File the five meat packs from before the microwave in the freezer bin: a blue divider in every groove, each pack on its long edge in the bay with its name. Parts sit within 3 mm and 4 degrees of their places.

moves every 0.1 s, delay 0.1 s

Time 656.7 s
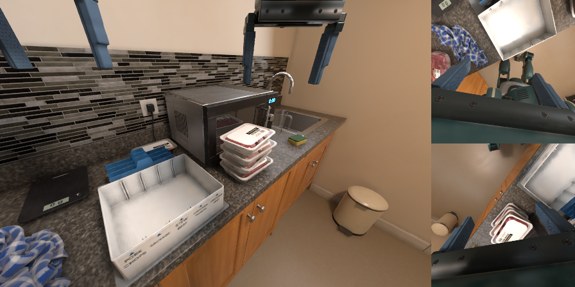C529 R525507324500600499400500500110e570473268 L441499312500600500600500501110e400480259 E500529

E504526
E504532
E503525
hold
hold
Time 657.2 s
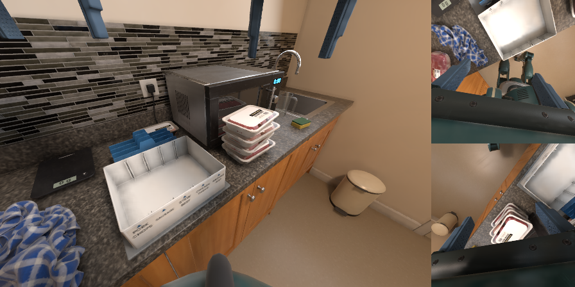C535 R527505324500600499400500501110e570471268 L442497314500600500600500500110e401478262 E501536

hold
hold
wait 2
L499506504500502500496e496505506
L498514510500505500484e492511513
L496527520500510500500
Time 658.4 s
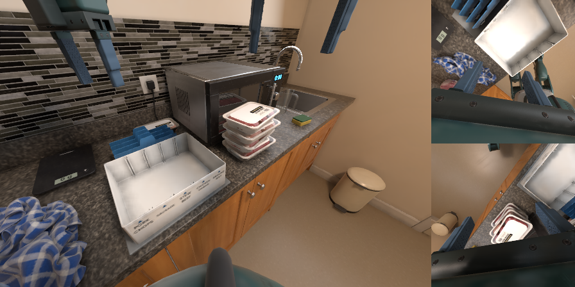C536 R527504324500600499400500501110e571471268 L437523333500600499594500467065e394490275 E501537

L493548535501518500500e498521522
L493549536501518500480e500521522
L493549536501518500500e502522523
L493548536500518500482e504523523
L493546534500517500500e506522522
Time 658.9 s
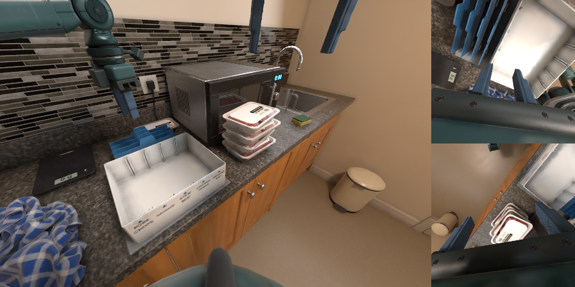C536 R527505324500600499400500501110e571471268 L433549351500600499578500437028e395501287 E501537

L493542531501516500492e507520519
L495531523501512499500e506515514
L497519515501507500500
L499508507501503500500
hold
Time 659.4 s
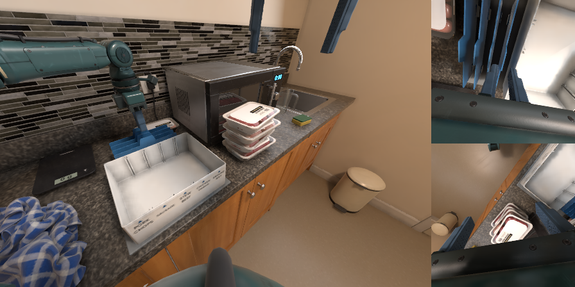C536 R527504324500600499400500502110e571471268 L431563361500600500565500424020e397508294 E501537

hold
hold
L500504500
L501509500
L501516500
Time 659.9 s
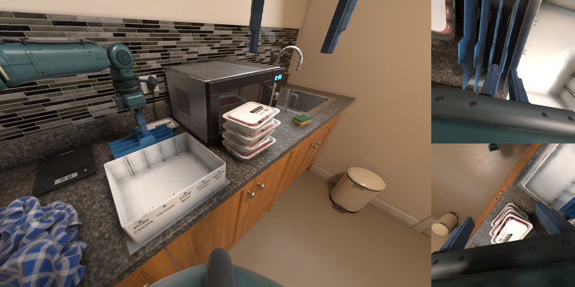C536 R527504324500600499400500501110e570471268 L431565362500600500565500424020e397509294 E501537

L501521499
L501524499
L501525500
L500519500
L500512500
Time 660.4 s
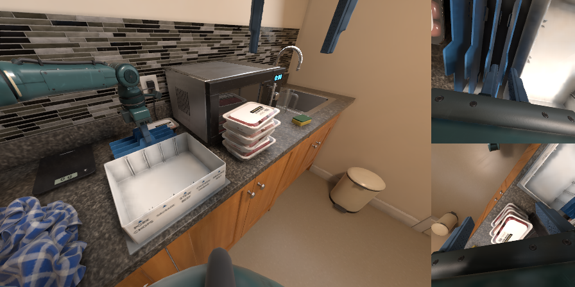C536 R527504324500600499400500501110e571471268 L431576361500600500565500424020e396513296 E501537

L500505500
L500502500
hold
L500500500500500500480
hold
hold
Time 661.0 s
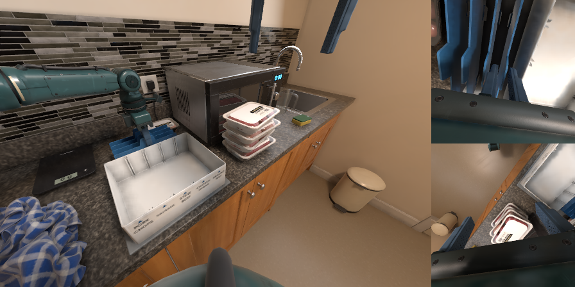C536 R527504324500600499400500501110e571471268 L431578361500600500565500424010e395515296 E501537

hold
hold
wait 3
L500495500e503495501
L500489500e503492499
L500479500
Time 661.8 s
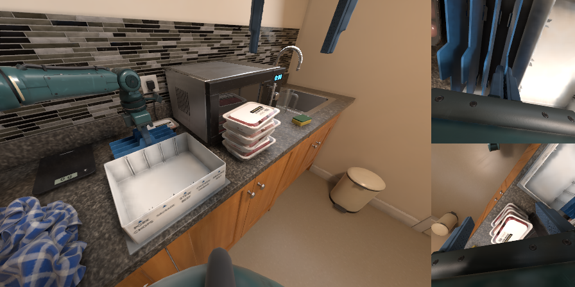C536 R527505324500600499400500501110e571471268 L431577361500600500565500424003e396513295 E501537

L500471500
L500462501
L500457500500501500500
L500453498500502501500e509481496
L501453496500504501500e510480496
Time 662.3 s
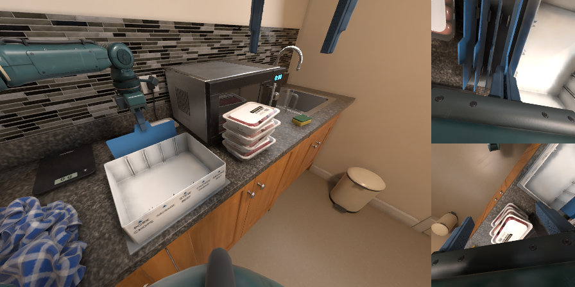C536 R527504324500600499400500502110e571471268 L431559361500600500564500423003e398506294 E501537

L502463492500509500500e505485494
L502475486500514500500
L503487480500520500500
L504494476500524500500
L504498475500526500500
